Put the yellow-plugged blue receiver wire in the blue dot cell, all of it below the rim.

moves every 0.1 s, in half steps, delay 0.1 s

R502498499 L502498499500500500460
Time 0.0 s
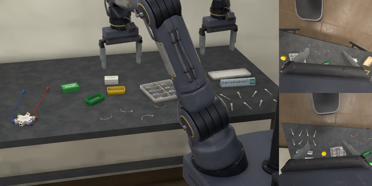C526 R570649647500600500406500466110e636579607 L484647611500600500406500466110e512577539

L499504507502500499460
L493512520503502501460
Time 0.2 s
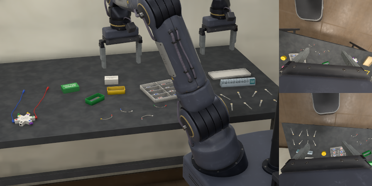C526 R570649647500600500406500466110e636579607 L484647612500600500406500466110e512577539

L482526542503504503500
L474542564505504502460
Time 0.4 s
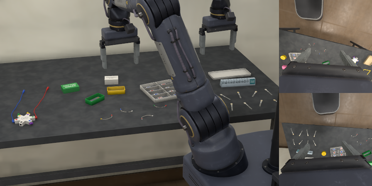C526 R570649647500600500406500466110e636579607 L483648615500600501406500467093e512577541

L467552580507504501460
L465556585507504501460
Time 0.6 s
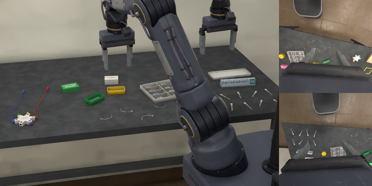C526 R570649648500600500406500466110e636579607 L479653622500600503405500468064e509579547

R503500497 L465558585505504502460
L465560585505504502467
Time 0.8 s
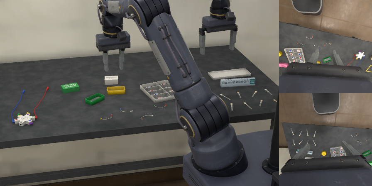C526 R570649648500600500406500466110e636579607 L476660631499600504405501470036e506582556

L464560583507504501500
L465562585507504501500
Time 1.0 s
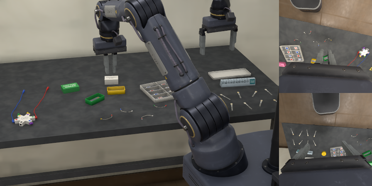C526 R570649647500600500406500466110e636579607 L472666640499600506404501471010e503587565

L466562582506504504500
L467566584506502504500
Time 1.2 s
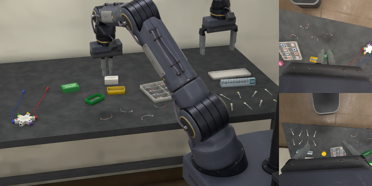C526 R570649647500600500406500466110e636579607 L468673649499600508404501473010e500593573

L466566582508502503500
L467568580507504501500
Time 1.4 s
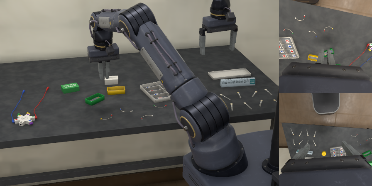C526 R570649647500600500406500466110e636579607 L464680658498600509404500473010e498600581

L470570575507504501500
L474572569507504501500
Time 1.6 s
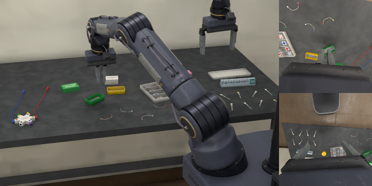C526 R570649647500600500406500466110e636579607 L460689668498599512403501475010e496614592

L479566556508504503500
L484562545508504503500
